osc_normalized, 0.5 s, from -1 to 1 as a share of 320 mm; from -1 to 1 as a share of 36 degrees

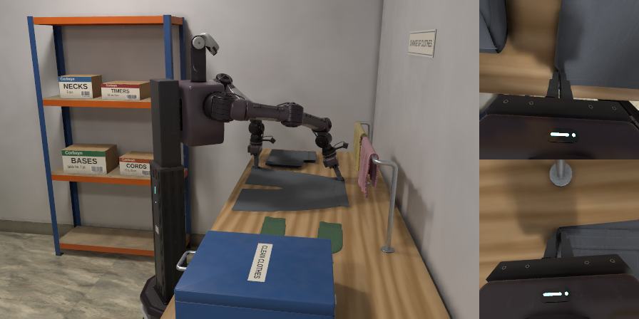R 700 -235 19, 34 -26 -91, -61 -79 0, 7. L 426 122 24, 0 0 -100, -62 -79 0, 3. Base. Camera -696 -1857 674, 44 86 -26, 89 -46 0

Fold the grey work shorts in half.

[-0.003, -0.005, 0.043, 0.000, 0.000, 0.000, 0.86, -0.009, -0.010, 0.090, 0.000, 0.000, 0.000, 0.98, 0.000, 0.000, 0.000]
